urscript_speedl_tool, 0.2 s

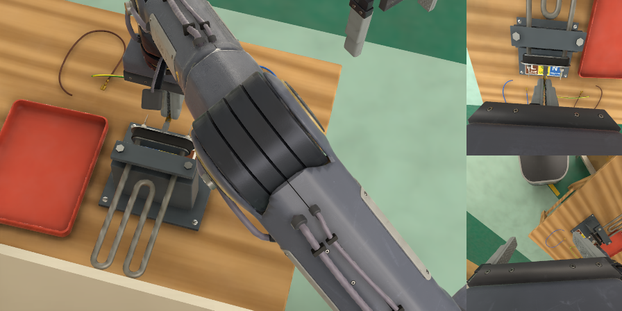R 219 699 604, 0 100 0, -79 0 -61, 110. L -45 901 609, 0 100 1, -97 0 26, 3. Camera 1012, 4 86 51, 100 -5 0

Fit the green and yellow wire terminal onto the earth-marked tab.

speedl(in_tool([0.002, 0.002, -0.001, 0.00, 0.00, 0.00]), a=5) # right
rq_move(0) # right
speedl(in_tool([0.009, 0.002, -0.001, 0.02, 0.01, -0.01]), a=5) # left
rq_move(255) # left
